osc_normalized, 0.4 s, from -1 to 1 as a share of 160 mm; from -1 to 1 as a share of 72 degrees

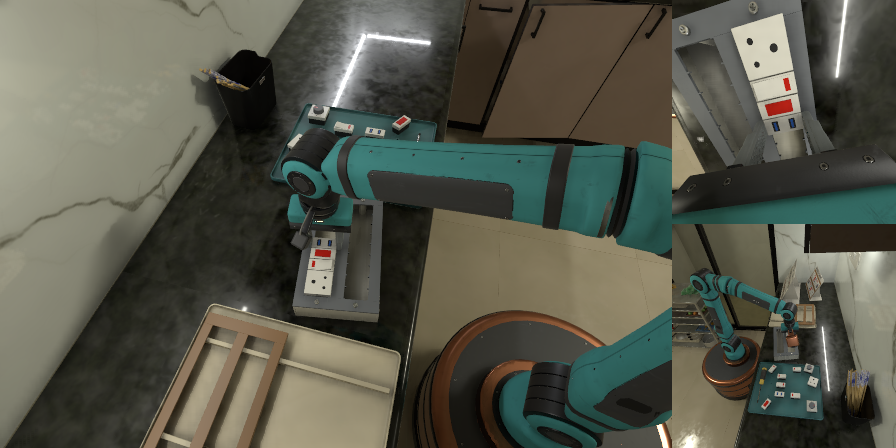R 577 -231 64, 0 0 -100, 100 -5 0, 49. Base. Camera 513 157 692, 6 -57 -82, -100 -6 -3

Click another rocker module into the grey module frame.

[-0.002, -0.006, 0.042, 0.000, 0.000, 0.000, -0.12, 0.000, 0.000, 0.000]
